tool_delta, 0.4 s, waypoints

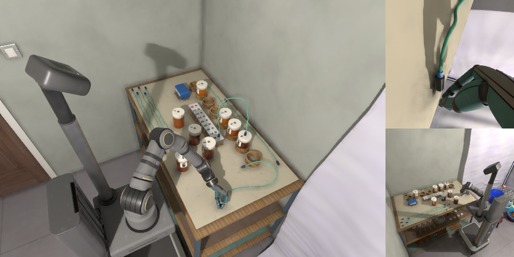R 143 1158 546, -12 64 -76, 98 -2 -17, 0, tips 13 35 105, 14 47 106, 5 36 62. Base. Camera 1187, 0 73 68, 100 0 0

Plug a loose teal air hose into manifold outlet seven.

R509499508500500500501t501512495i502487495m500500498
